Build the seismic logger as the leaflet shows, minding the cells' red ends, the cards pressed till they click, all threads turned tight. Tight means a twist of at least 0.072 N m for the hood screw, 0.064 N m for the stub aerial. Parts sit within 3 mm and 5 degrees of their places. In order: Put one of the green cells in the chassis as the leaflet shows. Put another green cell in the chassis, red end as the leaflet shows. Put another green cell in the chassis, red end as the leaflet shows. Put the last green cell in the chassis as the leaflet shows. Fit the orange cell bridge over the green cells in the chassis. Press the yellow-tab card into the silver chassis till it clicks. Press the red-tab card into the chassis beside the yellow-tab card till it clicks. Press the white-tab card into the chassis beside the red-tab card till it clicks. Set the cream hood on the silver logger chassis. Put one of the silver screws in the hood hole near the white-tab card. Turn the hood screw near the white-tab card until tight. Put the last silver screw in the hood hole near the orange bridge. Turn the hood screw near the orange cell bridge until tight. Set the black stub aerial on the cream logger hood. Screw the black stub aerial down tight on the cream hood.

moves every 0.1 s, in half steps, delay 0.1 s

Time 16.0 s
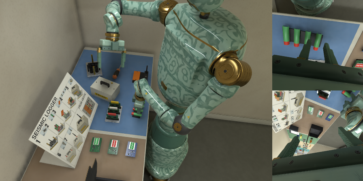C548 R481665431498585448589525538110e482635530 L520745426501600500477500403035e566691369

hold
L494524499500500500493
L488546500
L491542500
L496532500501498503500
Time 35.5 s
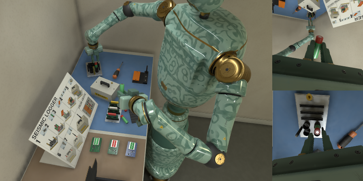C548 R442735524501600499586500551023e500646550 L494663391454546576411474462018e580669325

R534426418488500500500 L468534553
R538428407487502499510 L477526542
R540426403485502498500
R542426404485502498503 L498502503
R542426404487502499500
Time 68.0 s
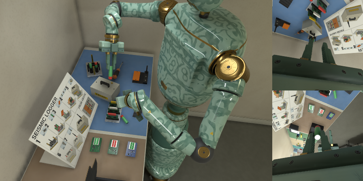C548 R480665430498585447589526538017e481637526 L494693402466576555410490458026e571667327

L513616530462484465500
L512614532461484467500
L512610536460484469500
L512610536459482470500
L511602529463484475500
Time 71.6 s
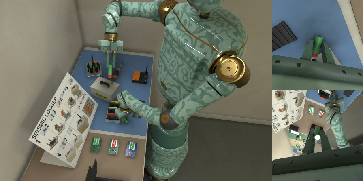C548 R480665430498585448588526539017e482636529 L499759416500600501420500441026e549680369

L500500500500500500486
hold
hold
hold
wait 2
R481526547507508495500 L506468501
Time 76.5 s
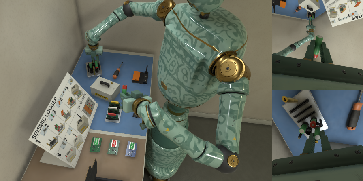C548 R443735520501600499600499498017e499646550 L498659385454545576411474461017e586660317

R500508500
R501508498
R502508497
R500508496
R499508497
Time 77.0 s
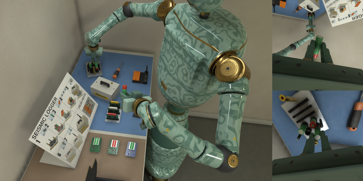C548 R443737519501600499600499498017e499647549 L498659385454545576411474461017e586660317

R500510500
R502510501
R502510501
R502510501
R502510501
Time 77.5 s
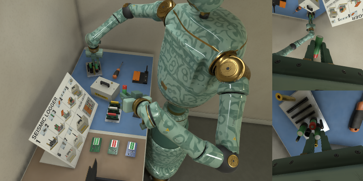C548 R443740519501600499600499498017e499649548 L498659385454545576411474461017e586660317

R502510501
R502510501
R502510501
R502510501
R502510501
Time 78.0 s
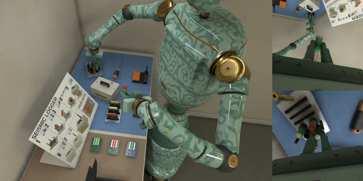C548 R443743519500600499600500498017e498651546 L498660385454545576411474461017e586660317

R502508501
hold
hold
R502502501
R502500501500500500510
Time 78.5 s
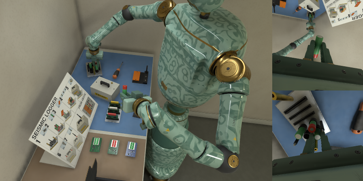C548 R443744519500600499600500498017e498651546 L498660385454545576411474461017e586660317

R502500501500500500506
hold
hold
R500492500 L498502503
R500466500 L485514524
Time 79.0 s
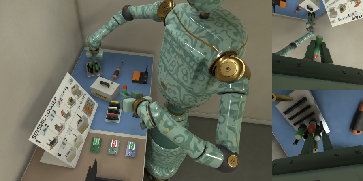C548 R443744519501600499600499498023e498651546 L498660385454545576411474461017e586660317

R503436495500498500503e502460522 L473526544
R512422470496494500500 L469530556
R524420445491492500505 L467532555
R535418421488490500500 L468532553
R541418406486488501504 L470528550
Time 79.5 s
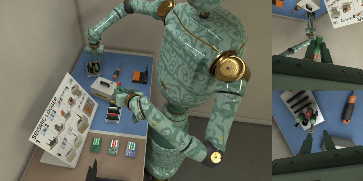C548 R446726511500600495600500502031e500642551 L490667397454545576411474462017e578666324

R543420402486486501500 L483516531
R543422402486486501503 L494504510
R544420401483486502500
R545418399483486502500
R544420401485486503500
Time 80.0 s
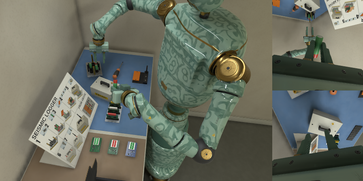C548 R458704484499598481599504514038e500637553 L487670403454545576411474461017e572669328

R541420402485486503500
R541418402485486503500
R543420402485486503500
R543420402485488503500 L503500499
R543420402485488506500
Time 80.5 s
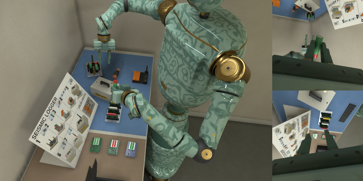C548 R469682457499595468596510525038e492636545 L487670403454545576411474461017e572669328

R543420402485488506500
R542420404484488505500
R542418404484486505500
R543420402485486506500
R541426402485488506500
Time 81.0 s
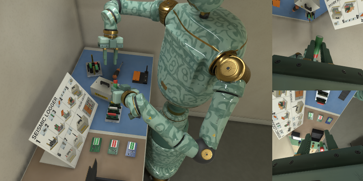C548 R481660431499589455592519535038e480633527 L487670403454545576411474461017e573669328

R537442404485490506500
R524490424491494504500
R509530448
R500532475497500501500
hold
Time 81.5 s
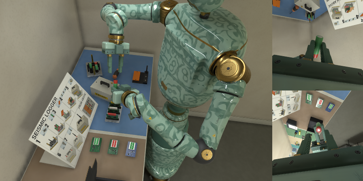C548 R487655410499586449589525539038e474630507 L487670403454545576411474461017e573669328

hold
hold
R502510492500500500496
R503522486500500500492
R503526483
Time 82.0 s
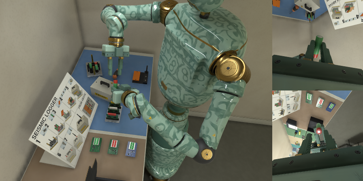C548 R487657409498585448589525538030e474633506 L487670403454545576411474461017e573669328

R503526483500500500497
R504526484
R504524484497500501500
R503514490
hold
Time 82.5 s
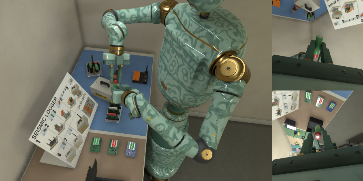C548 R488664405498585447589526538027e475638502 L487670403454545576411474461017e573669328

hold
R502500501500500500484
hold
R500500500
hold
L500498500500500500517
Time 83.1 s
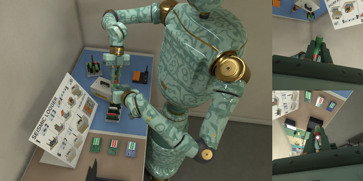C548 R488665405498585447589526538017e475638502 L487671403454545576411474461017e573669328

hold
hold
hold
L505496496
L523478467
L538464439
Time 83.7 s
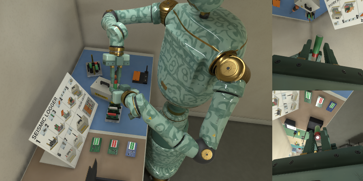C548 R488665405498585447589526538017e475638502 L487670402454545576411474461034e573669328

L531472453
hold
hold
hold
hold
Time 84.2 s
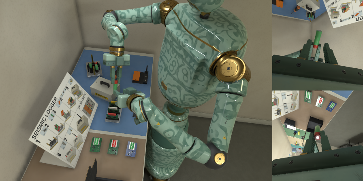C548 R488665405498585447589526538017e475638502 L492665394454545576411474461034e579664322

hold
R503498499 L504500497
hold
hold
hold
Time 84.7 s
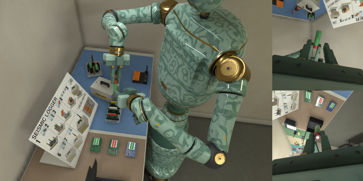C548 R488665404498585447589526538017e475638502 L492665393454545576411474461034e580664322

R479522546506500501500 L515500481480496491500
R457544590513498501500 L529500461461490483500
R449550612516498500500 L532500454454486479500
R449550613516498500500 L532500454454486479500
R448550611516498500500 L533500449454486479500
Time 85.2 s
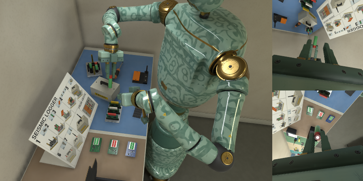C548 R479673423498589455588523541017e478640516 L498665385455569557411474462034e579654316

R448550606516498500500 L532500451456488480500
R448550606516500500500 L519498470473492487500
R449552609516500500500 L508498490
R450550607516498500500 L503500499498500499500
R448548606516498500500
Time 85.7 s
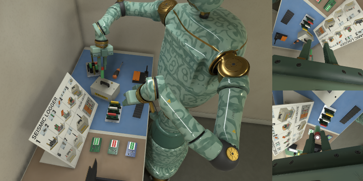C548 R465688453499595468588516546017e487640537 L503665377460585534412474461034e577641313

R448548606516498500500
R448550606516498500500
R448550606516500500500
R448548606516500500500
R449548609516498500500
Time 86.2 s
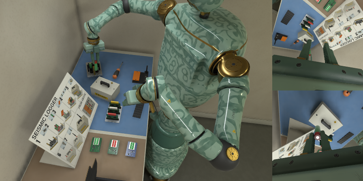C548 R450702482501598482587508549017e495639547 L503665377460585534412474461034e577641313

R450548607516498500500
R448548606515498502500
R450550603515498502500
R461556579513500501500
R474560552509500500500
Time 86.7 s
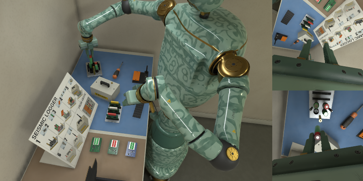C548 R436716511502600496586501551017e496641548 L503665377460585534412474461034e577641313

R486538524505500503500
R497514505
hold
hold
hold
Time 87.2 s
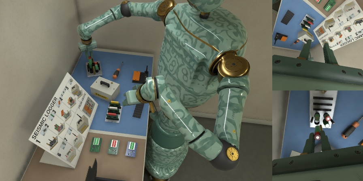C548 R434723516501600499586500551017e495645546 L503665377460585534412474461034e577641313

hold
R498498499 L499500502
R497498498
hold
hold
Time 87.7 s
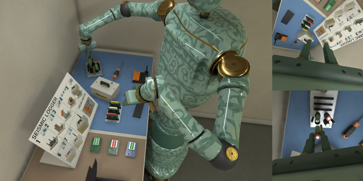C548 R433723516501600499586500551017e495645545 L503665377460585534412474461034e576641313

hold
R501522503501500498500
R499546506
R499558506
R501554503500500500500
R502532501
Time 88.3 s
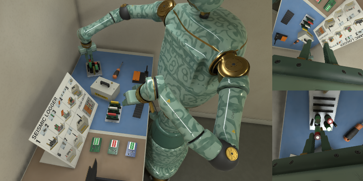C548 R433731517502600500586498551017e494649542 L503665377460585534412474461034e576641313

R502510501
hold
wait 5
R502498501
hold
hold
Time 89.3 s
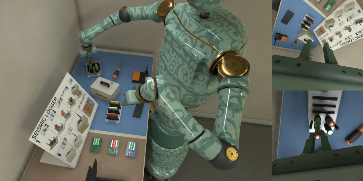C548 R433736517502600500586499551017e494651541 L503665377460585534412474461034e576641313

hold
R500500500
R500504500
R500508500
R501508498
R502508497
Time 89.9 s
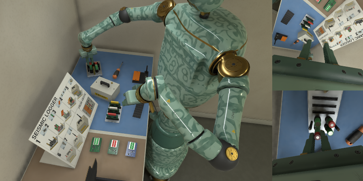C548 R433737517502600500586499551017e494652540 L503665377460585534412474461034e576641313

R502508497
R504510497
R503510499
R503510499
R502510501
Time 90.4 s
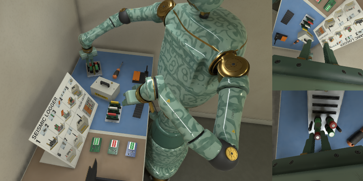C548 R433740516501600500586499552017e494653539 L503665377460585534412474461034e576641313

R502512501
R502510501
R503510499
R503510499
R503510499
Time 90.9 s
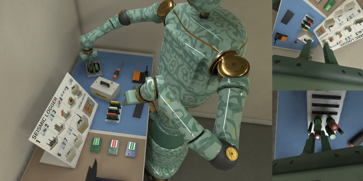C548 R433743516501600500586499552017e494655538 L503665377460585534412474461034e576641313

R503510499
R503512499
hold
R502500501
hold
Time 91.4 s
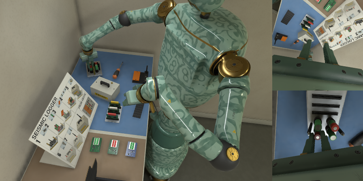C548 R433744516501600500586499551017e493656536 L503665377460585534412474461034e576641313

hold
hold
hold
hold
R503500499499500497510
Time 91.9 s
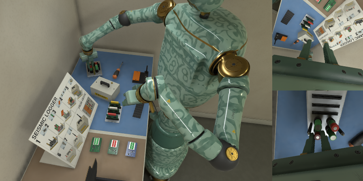C548 R433744516501600500586499552017e494656537 L503665377460585534412474461034e576641313

R503500499501500498506
R503500499500500500500
hold
R502484501
R502454501
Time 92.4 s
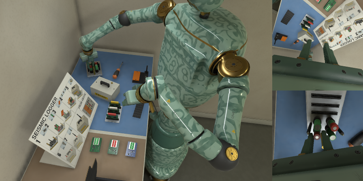C548 R434744516502600499586499552023e494656537 L503665377460585534412474461034e576641313

R511438501500516500521
R532444500500546500500
R554460498501574498540
R568474497501590498526
R575484496501598498537
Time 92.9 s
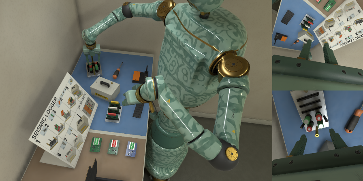C548 R442731516501600499599499514070e498647547 L503665377460585534412474461034e576641313

R583488496501600498500
R594494495501594498511
R611504493501580498500
R622512490501564498500
R629518487500550500500
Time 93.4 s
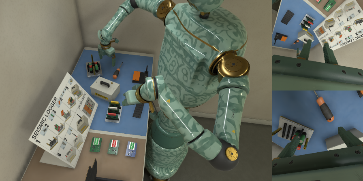C548 R468729515501600500576499436110e508637559 L503665377460585534411474461034e576641313

R630518488500548500500
R629508490500562500500
R627500490500578500500
R627496490500590500500
R608504491500584500500
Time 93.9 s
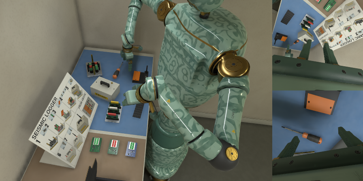C548 R503731511500600500526500403110e515630565 L503665377460585534412474461034e576641313

R572526494500560500500
R538534498500532500500
R513520501
R502506501498504499500
R500500500
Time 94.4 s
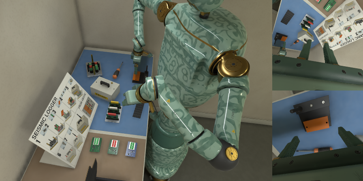C548 R517736510500600500488500401110e516633565 L503665377460585534412474461034e576641313

R500498500500500500500
R502514501
R504544505500498500500
R505568507
R502578505
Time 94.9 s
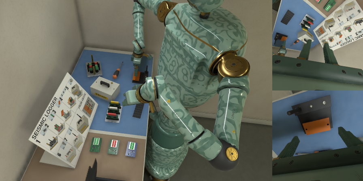C548 R517742511501600500488500401110e516636564 L503665377460585534412474461034e576641313

R502572501e490550481
R500552500
R498530499
R502514501
hold
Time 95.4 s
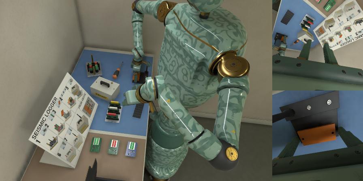C548 R518757511501600500488500401110e515648560 L503665377460585534412474461034e576641313

R500498500
R500498500500500500480
hold
hold
hold
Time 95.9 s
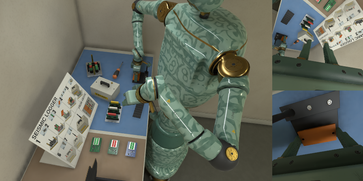C548 R518757512501600500488500401095e515648560 L503665377460585534412474461034e576641313

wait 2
R500482500
R500460500
R500432500
R494412499500494500500
R466416504498474499500
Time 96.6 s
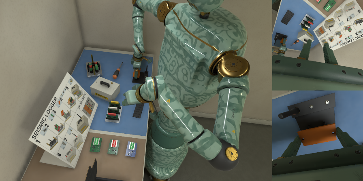C548 R517746512501600500489500401095e515642563 L503665377460585534412474461034e576641313

R435434510498452499500
R405454514500434500500
R386472517500422500500
R379480515500416500500
R379482513502416501500
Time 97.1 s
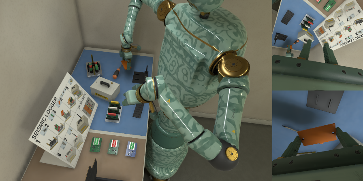C548 R494732515501600499543498410095e516629565 L503665377460585534412474461034e576641313

R380484511502416501500
R380486511500416500500
R380488511499414502500
R379490513499412502500
R378494514501412503500
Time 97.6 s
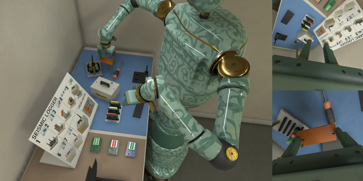C548 R461729518501600499595499468095e509636560 L503665377460585534412474461034e576641313

R385500514501416503500
R416520511501438503500e459536450
R450538507501462503500
R479528504503482504500
R496512503
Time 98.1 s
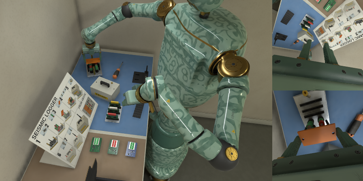C548 R437734520501600499597499525095e498647547 L502665377460585534412474461034e576641313

hold
hold
hold
hold
R502510501
R499520502
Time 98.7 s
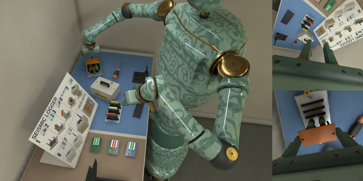C548 R437735521500600500597500525095e497648546 L503665377460585534412474461034e576641313

R499516502
hold
hold
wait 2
R500500500
R500504500
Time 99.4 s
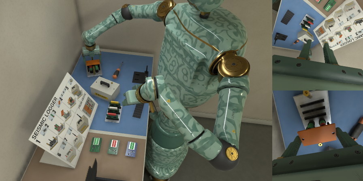C548 R437737521500600500597500525095e497650545 L503665377460585534412474461034e576641313

R501508498
R501510498
R500510500
R500510500
R500510500
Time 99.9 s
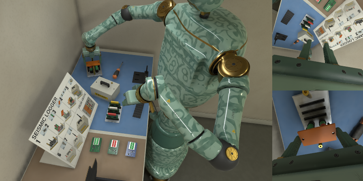C548 R437740521500600500597500526095e497651544 L503665377460585534412474461034e576641313

R502506501
R502498501
hold
hold
hold
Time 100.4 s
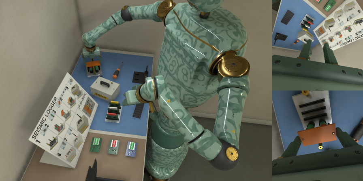C548 R437741521500600500597500526095e497651544 L503665377460585534412474461034e576641313

hold
hold
R500500500500500500510
hold
hold
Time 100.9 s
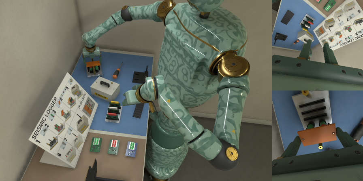C548 R437741521500600500597500525106e497651544 L503665377460585534412474461034e576641313

hold
R501492498
R504466497
R510446487500500500481
R527452451500502500500
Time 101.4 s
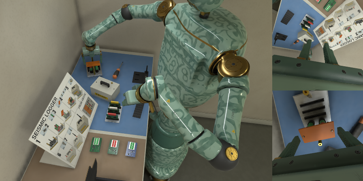C548 R437736520500600500597500525105e497650545 L502665377460585534412474461034e576641313

R547468416500502500475
R554478399500504500500
R554484395500508500493
R555490393501514498500
R558494392499520497500
